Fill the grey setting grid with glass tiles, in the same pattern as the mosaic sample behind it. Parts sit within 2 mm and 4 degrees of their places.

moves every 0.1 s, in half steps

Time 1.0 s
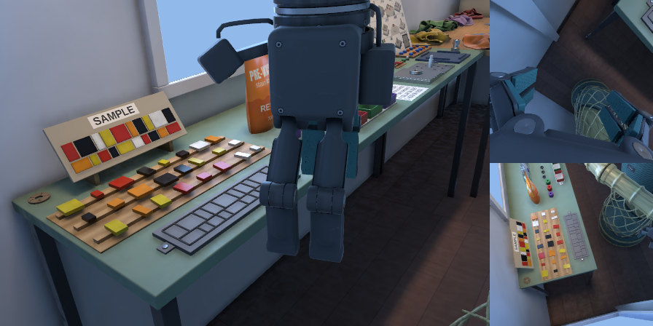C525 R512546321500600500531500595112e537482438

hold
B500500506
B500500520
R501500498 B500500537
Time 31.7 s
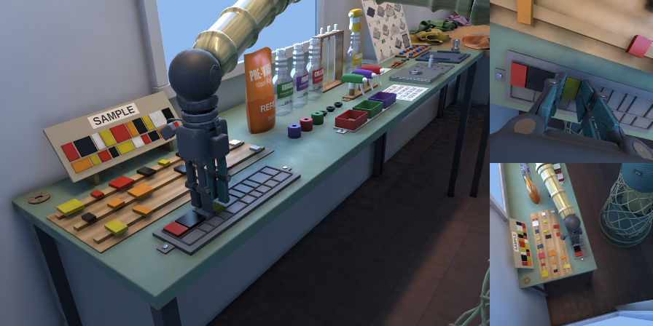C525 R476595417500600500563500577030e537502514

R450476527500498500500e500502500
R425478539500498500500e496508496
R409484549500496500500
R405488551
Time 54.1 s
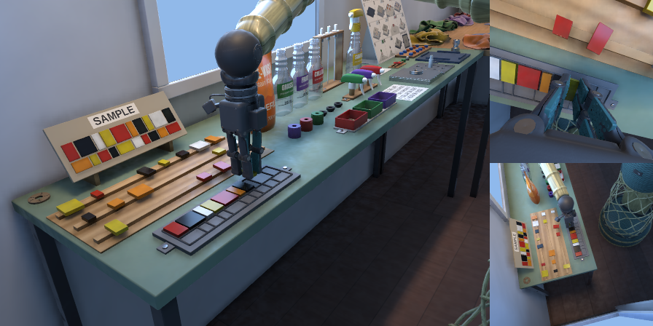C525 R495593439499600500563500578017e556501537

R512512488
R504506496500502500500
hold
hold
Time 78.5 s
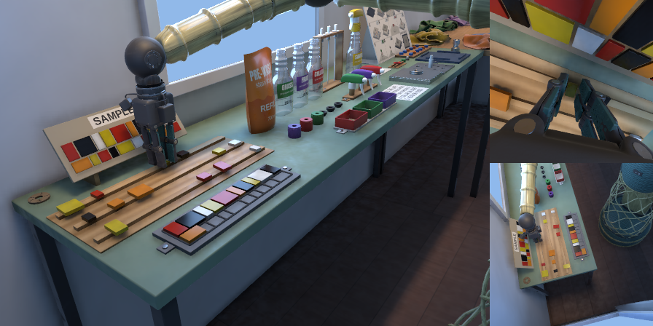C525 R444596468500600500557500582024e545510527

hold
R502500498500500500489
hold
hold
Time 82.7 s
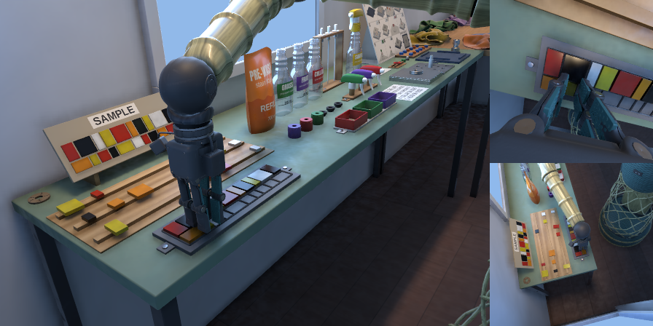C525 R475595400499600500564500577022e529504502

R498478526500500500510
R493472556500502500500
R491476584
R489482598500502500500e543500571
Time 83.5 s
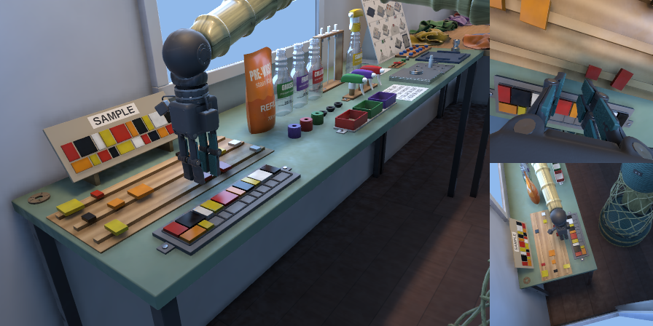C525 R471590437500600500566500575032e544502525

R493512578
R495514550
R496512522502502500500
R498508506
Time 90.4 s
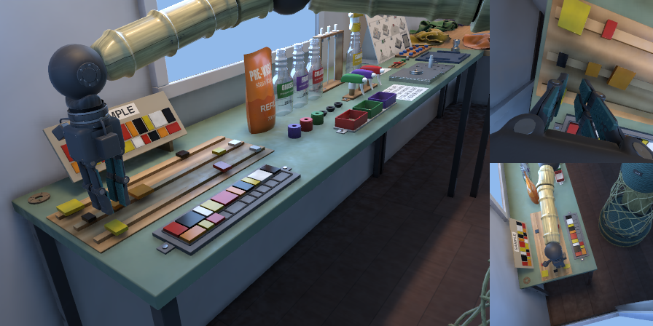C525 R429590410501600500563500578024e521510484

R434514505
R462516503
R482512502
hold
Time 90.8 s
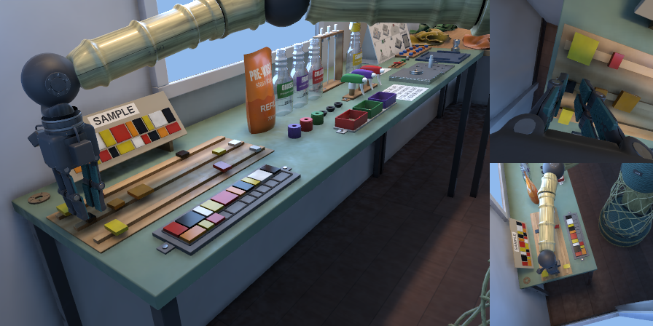C525 R419593411500600500563500578024e518514475

R500500498
hold
hold
hold
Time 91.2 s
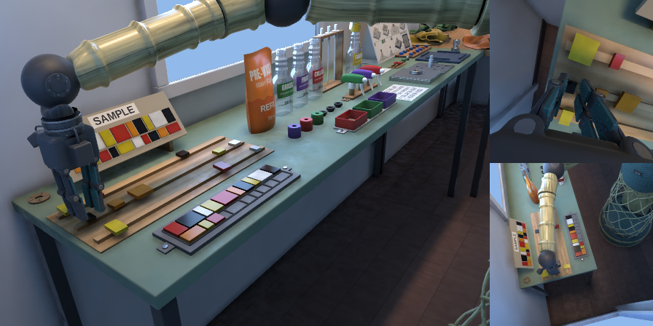C525 R419593411500600500563500578024e518514475

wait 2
R500506500
R500512500
R500516500
R500514500
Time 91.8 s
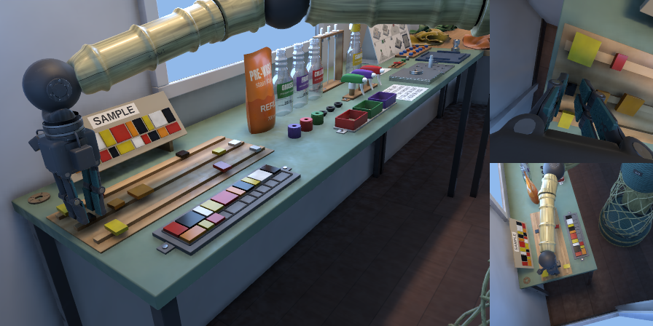C525 R419595411500600500563500578024e518515475

R500508498
R500502498
hold
R502498500500500500489
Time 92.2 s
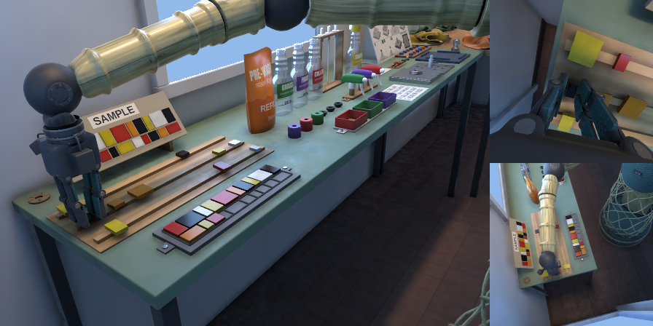C525 R419596411500600500563500578024e518516475

hold
R500500500
hold
R502498500
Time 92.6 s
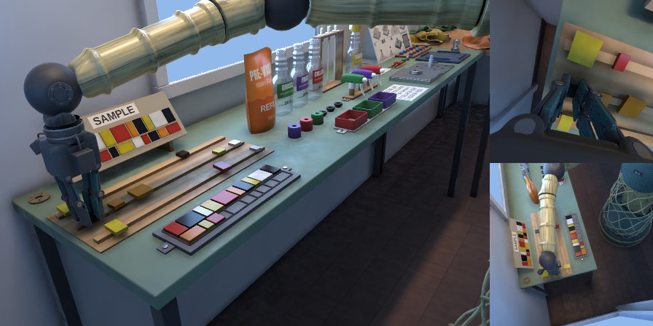C525 R419596411500600500563500578017e518516475

R510488500
R524476500
R554470499
R580474497e523470566
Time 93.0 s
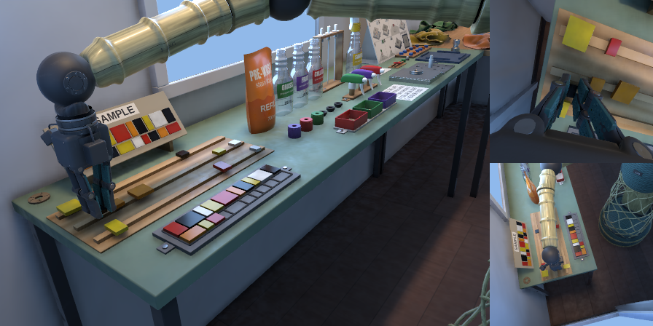C525 R427592411499600500563501578017e520512481

R592482499e527478572
R598488499
R598494497
R598496497
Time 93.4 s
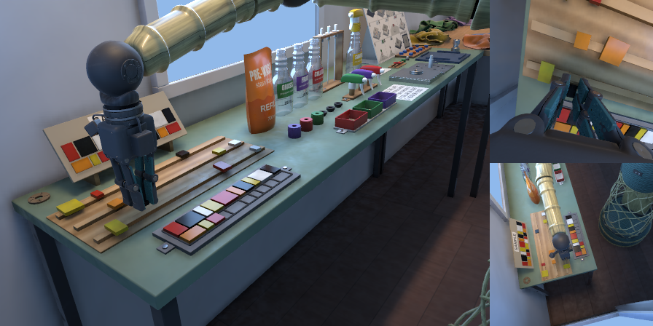C525 R448589410499600500563501578017e526506496

R598500497
R596502499
R596506497
R596508497
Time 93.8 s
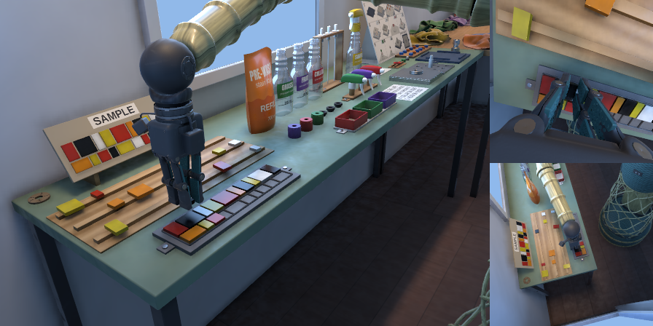C525 R469590410499600500563501578017e532503506

R586512499
R574514499
R550514499500502498500
R526512498e502510506
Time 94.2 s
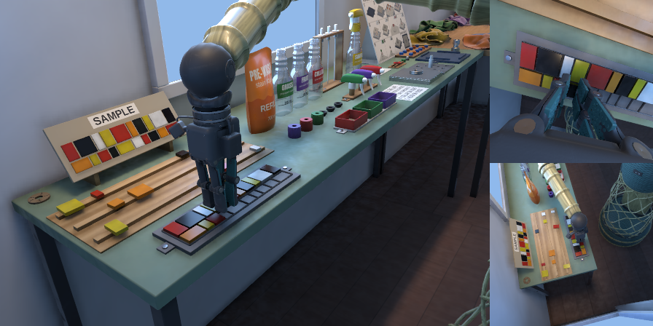C525 R483593410499600500563501577017e535501512

R510508498
hold
hold
hold
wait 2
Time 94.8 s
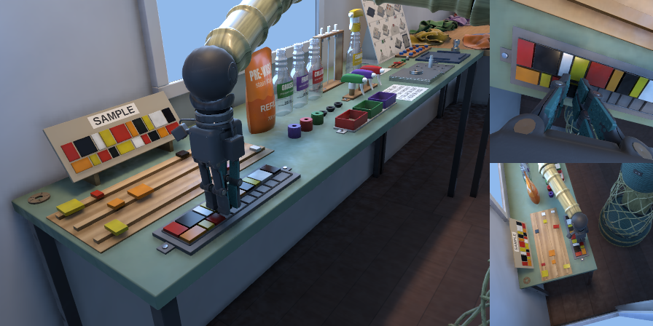C525 R483594410500600500564500577017e535503512

hold
R500504498
R500508498
R502510500
R502508500500500500510
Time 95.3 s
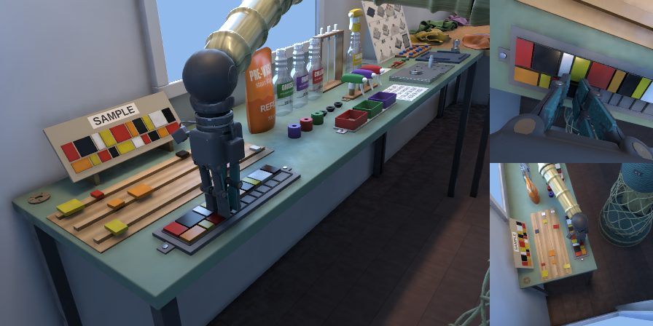C525 R483595409500600500564500577017e535503512

R500504500500500500505
hold
hold
R500498498
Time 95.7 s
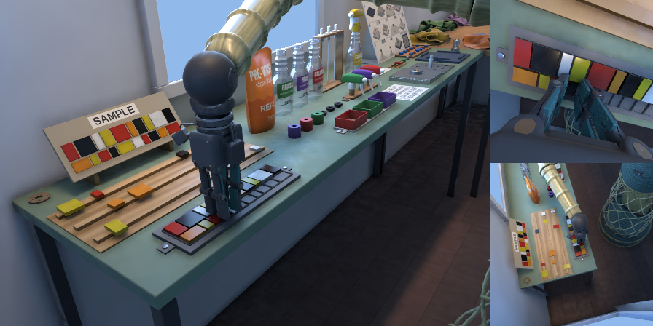C525 R483596410500600500563500577022e535503512

R490488498500504500500
R476480496500512500525
R452476489500538500500
R430478485500564500500
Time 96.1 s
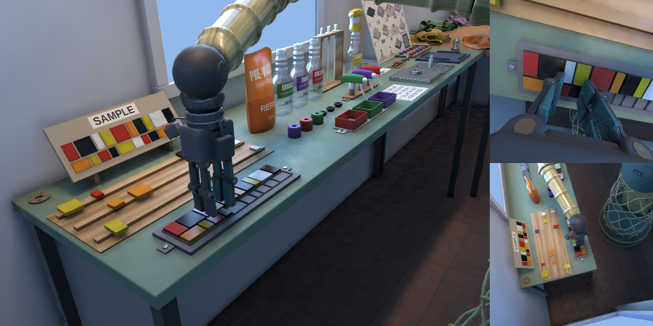C525 R478592408500600500573500568045e534502509

R418484485500578500500
R416490485500582500500
R418494485500580500500e475508452
R416496485500580502500
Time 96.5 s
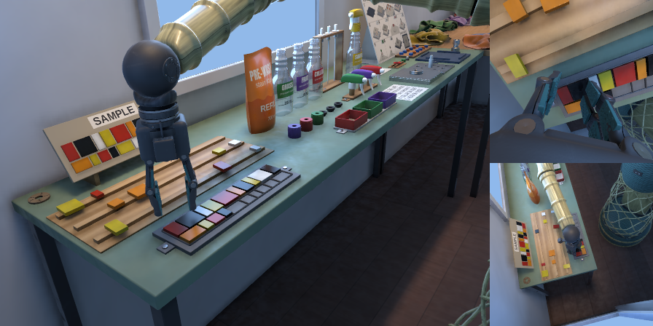C525 R460589405501600500599499514047e528501499

R416500485502580502500
R418502485502580502500
R422508485500580502500
R432514487500574502500
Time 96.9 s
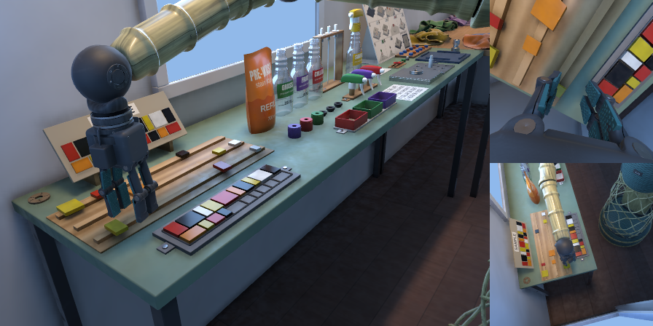C525 R442590402501600500589499455047e523503486

R454516493500552502500
R476514496500528502500
hold
R498502498
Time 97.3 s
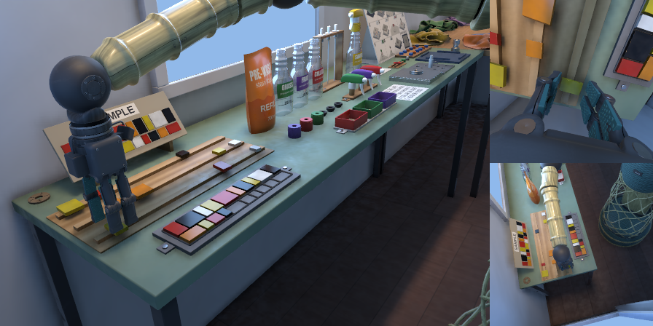C525 R435593401500600500575500434047e520505480

hold
R500500502
R502500502
hold
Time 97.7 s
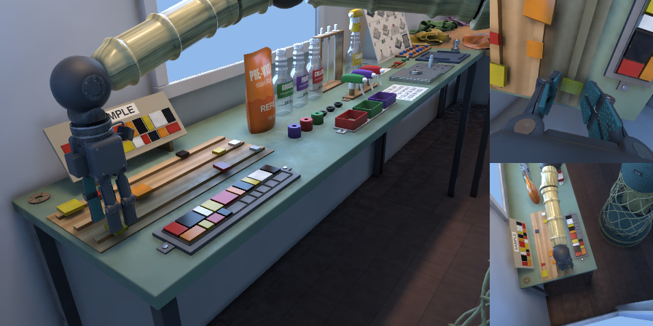C525 R435593401500600500575500434047e520505480

hold
hold
R500506500
R500512500
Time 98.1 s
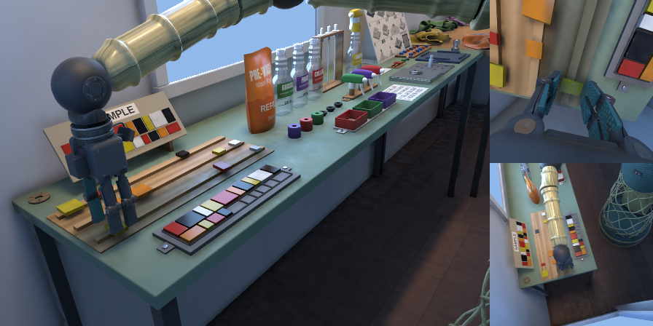C525 R435594401500600500575500434047e520506480

R502516500
R502514500500500500489
R500508500
R500504500
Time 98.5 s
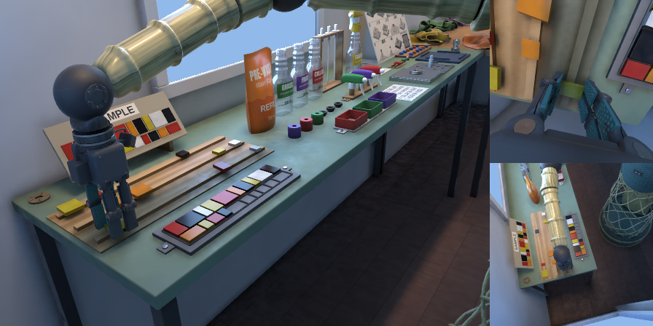C525 R435596401500600500575500434039e520507480

hold
R502498500
R510488502502496500500
R524476506502488500500
R552470515500462500500
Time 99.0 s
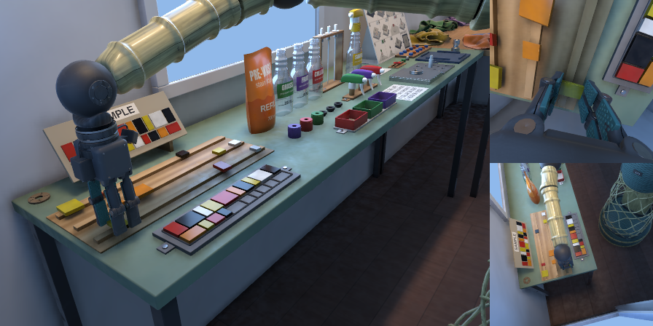C525 R438594402500600501578501437040e521505482

R578472521500436500500
R592480527500422498500
R596490525500420498500
R596496523500418498500
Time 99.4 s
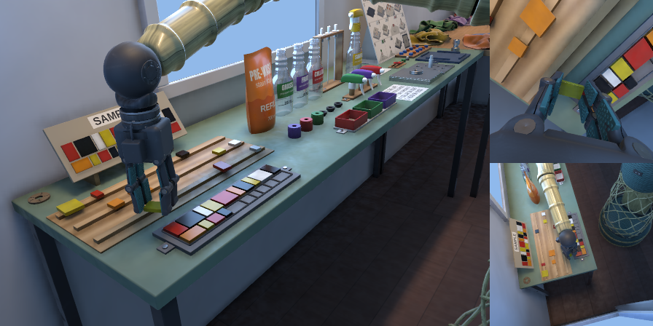C525 R456590407499600500599501485040e528500498

R598498525500418498500
R598502527500420496500e535506566
R596506527500420496500
R588514523500418498500
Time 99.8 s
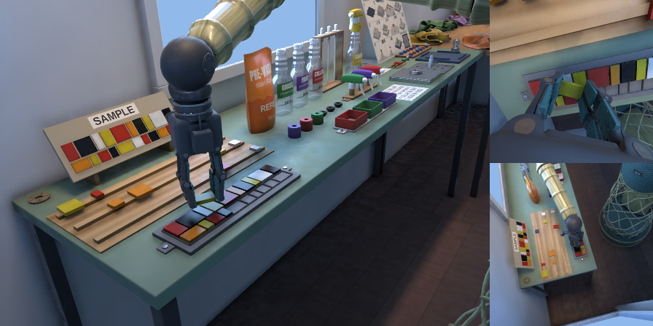C525 R477590413499600500590501544040e536500512

R574516519500424498500
R550516513500446498500
R524512506500472498500
R508508500
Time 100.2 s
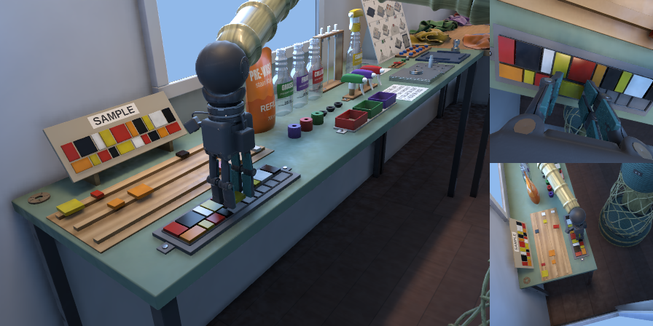C525 R488593416500600500564500577040e540501519

R502502498
hold
hold
hold
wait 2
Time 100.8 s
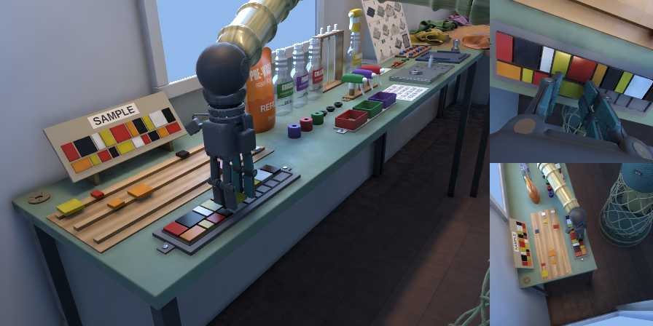C525 R488594416500600500564500577040e540502519

R500504500500498502500
R500508500
R502510498
R502508498500500500510
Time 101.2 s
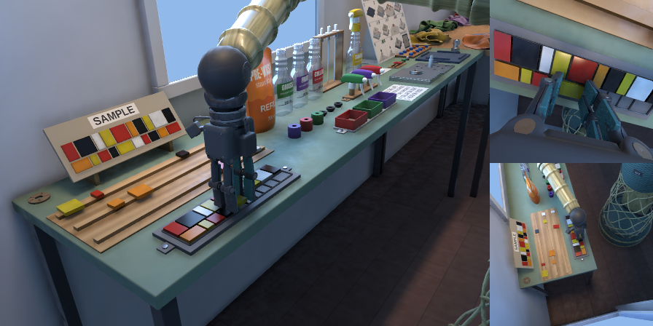C525 R488595416499600500563501578040e540502519

R500504500500500500505
hold
R500500500
R500498500
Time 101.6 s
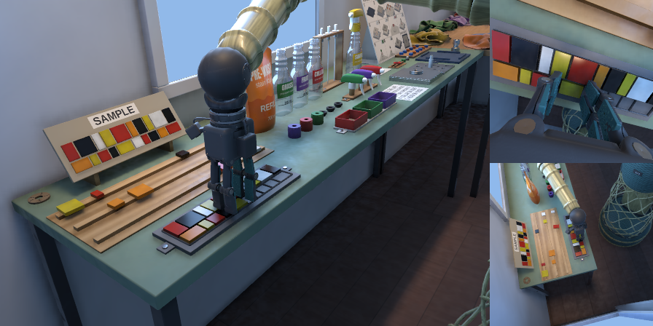C525 R488596416499600500563501577045e540502519

R500490512
R500482528502500500487
R499478558e531496540
R497478582500502500500e549502563
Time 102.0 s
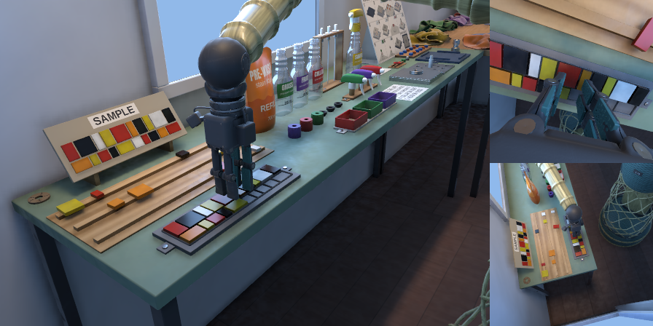C525 R488592425499600500563500577032e543501523

R497484594
R497488596
R495492594
R497494596
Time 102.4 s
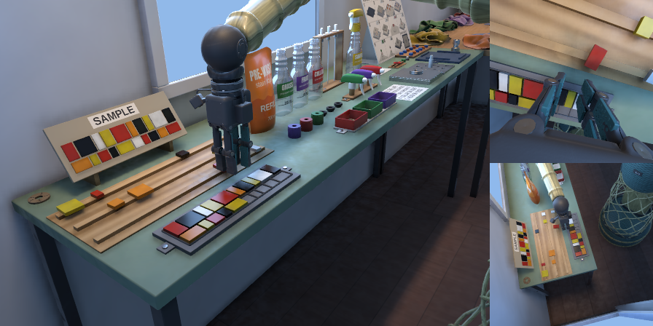C525 R487590446499600500564501577032e556502537

R497496598
R497496596500502500500e555514549
R497498594
R497502596
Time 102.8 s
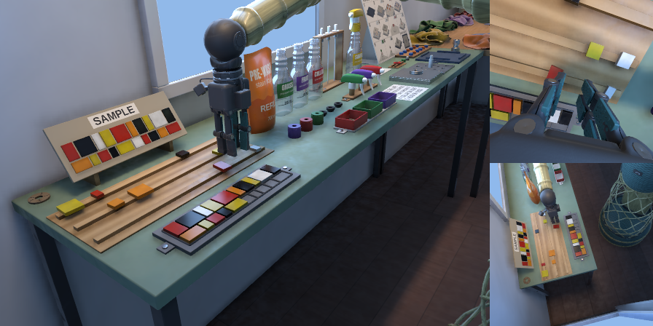C525 R487589467499600499564501576032e569504548

R497502596
R497504592502502500500
R497508584
R497512572
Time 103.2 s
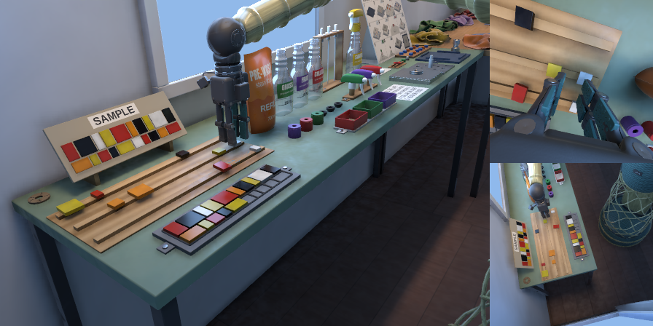C525 R486591487499600500565501576032e580506556

R497512548
R500510524
R500506508
Re502508502
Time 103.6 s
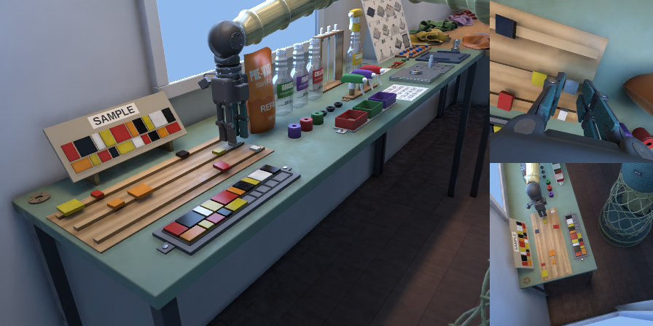C525 R486593492499600500565501576032e583507558

hold
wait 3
R500498498
hold
hold
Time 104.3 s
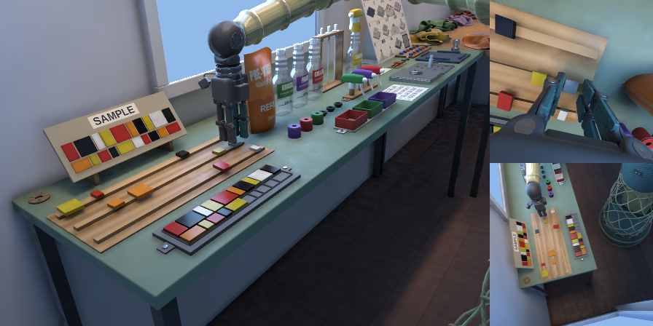C525 R486593492499600500565500576032e583508558

R500506498500502500500
R500512498
R500514498
R500514498
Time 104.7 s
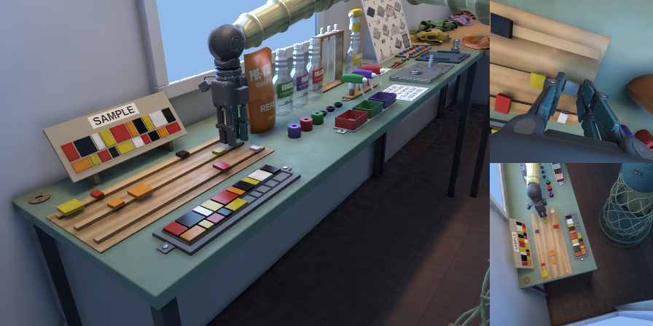C525 R486595492499600500566500575032e582509558

hold
hold
R500498500500500500489
hold
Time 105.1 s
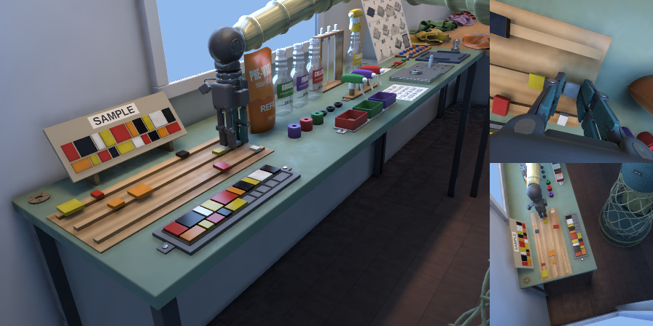C525 R486596492499600500566500575030e582509557

hold
hold
R500498496
R502488488
R504476474
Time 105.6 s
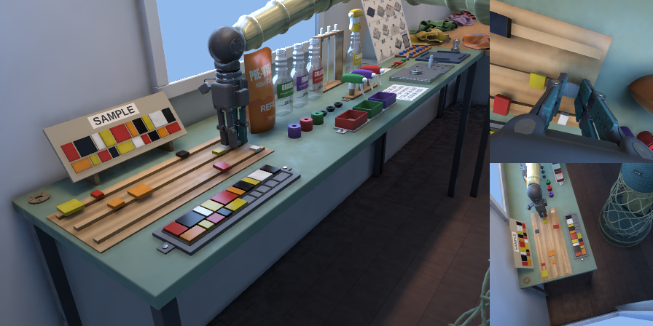C525 R486595491499600500566500575025e582508557

R509472444
R511474414500498498500
R511482398
R511488394500498500500e448492465
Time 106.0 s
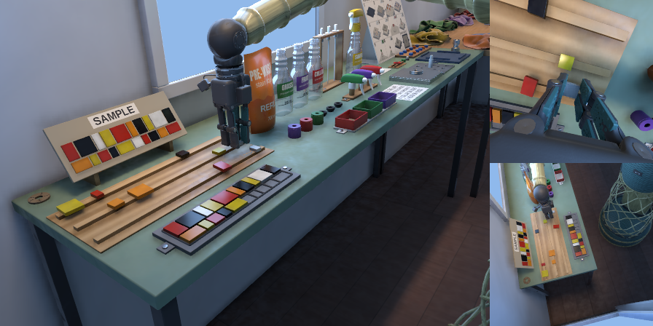C525 R488590475500600500565500576025e575504552

R513492394
R515498396
R513500396
R513502394
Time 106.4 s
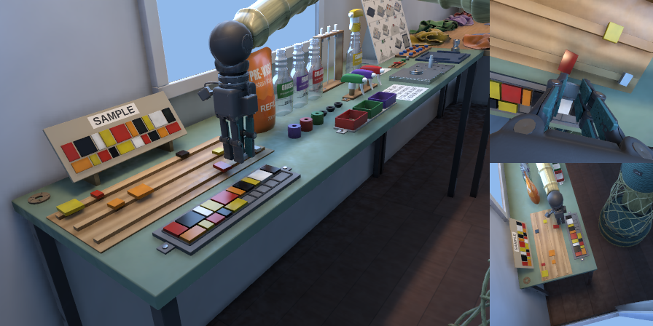C525 R491590452500600500565500576025e562502543

R513504394500498500500
R513508396e441502443
R511510408498498500500e449506447
R509514424
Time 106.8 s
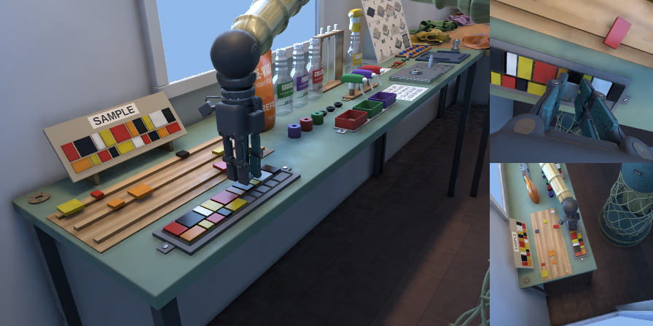C525 R493591430500600501564500577025e550501531

R507514450
R504512472
R502506488
R500502498500498500500
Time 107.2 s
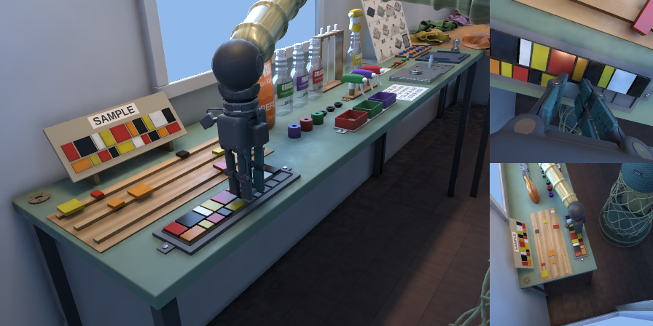C525 R494594422500600500564500577025e545502525

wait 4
R500498500
hold
hold
hold
R500504500
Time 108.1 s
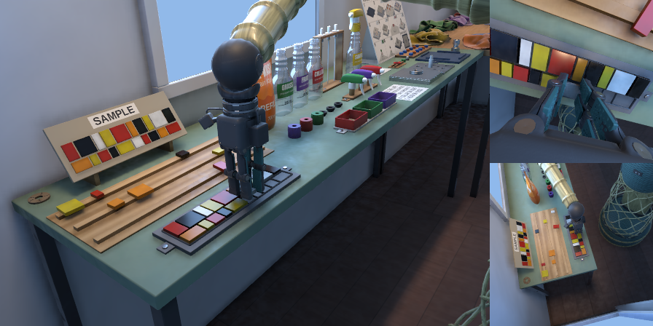C525 R494594423500600500563500578025e545502526

R500508500500502500500
R500510500
R502508498500500500510
R502504498500500500505
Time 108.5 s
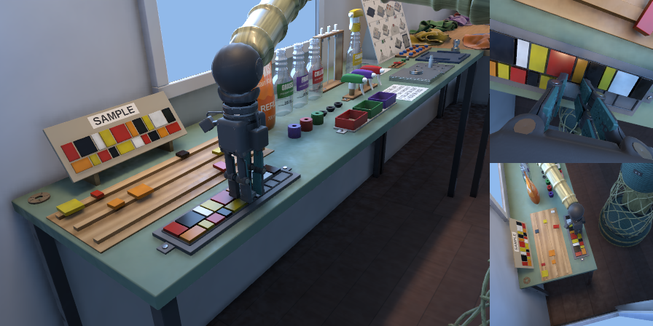C525 R494596423500600500564500577025e545502525

hold
R500500500
R498498500
R488490502
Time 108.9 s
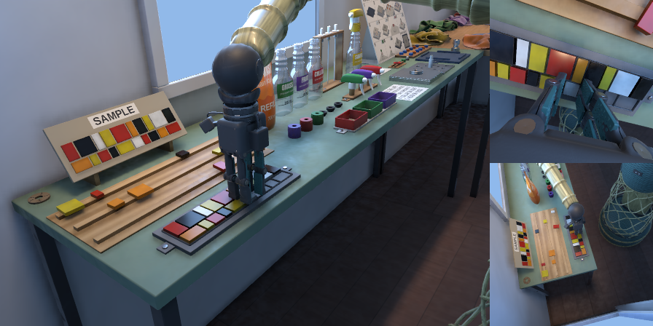C525 R494596423500600500564500577030e545502525

R472482504500500500494
R442478507
R416480509
R404484511e478506474
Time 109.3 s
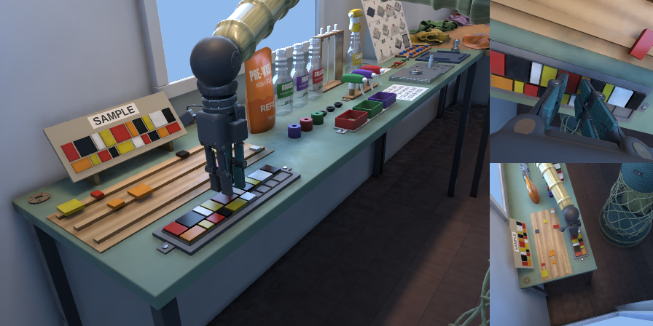C525 R482592424500600500564500577024e543501522

R400488513e476512472
R400492513
R398496513
R398496511
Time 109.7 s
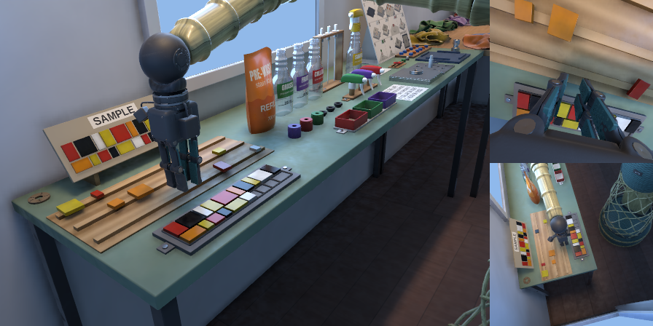C525 R460590427501600500564500577024e537503515

R400498513
R400500513
R400502513
R400504513
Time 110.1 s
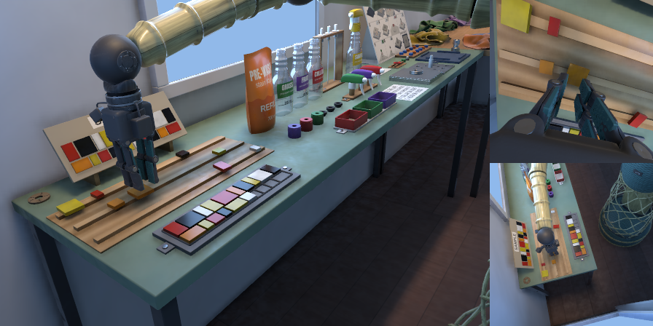C525 R438589430501600500564500577024e530507504

R402506513
R410510511
R424512509
R450514505
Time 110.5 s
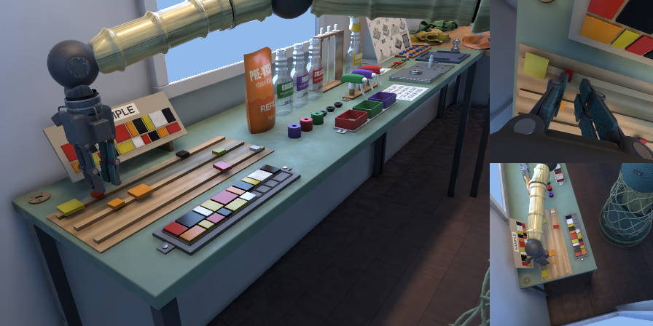C525 R419591433501600500564500577024e523512489

R474512502
R490506502
R498502500
R500500496
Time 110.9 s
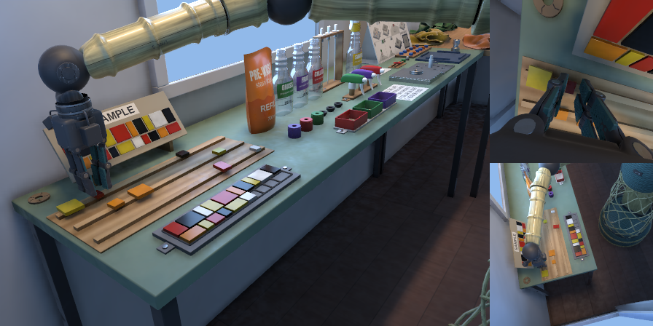C525 R415593433500600500564500577024e521514486

hold
R502500500
hold
hold
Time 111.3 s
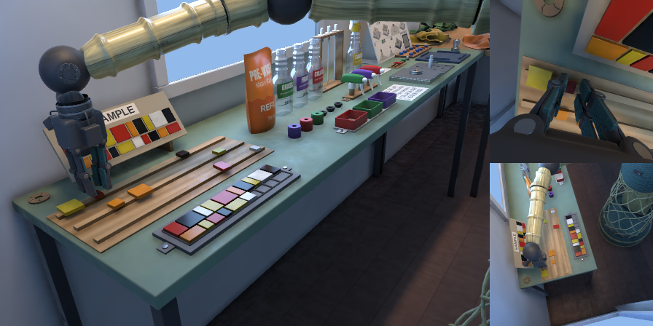C525 R416593433500600500564500577024e521514486

hold
R500506500500498500500
R500512500
R500516500500498500500
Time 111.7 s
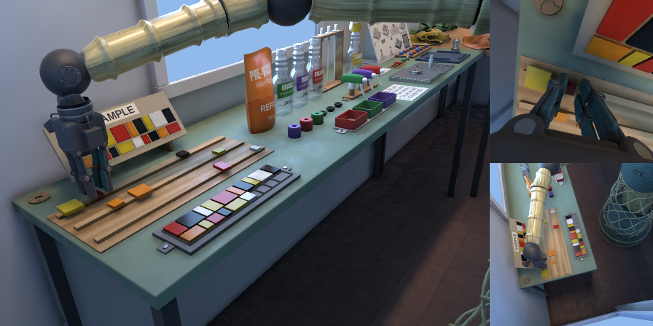C525 R416595433500600500563500578024e521515486

R500514498
hold
hold
R500498500500500500489
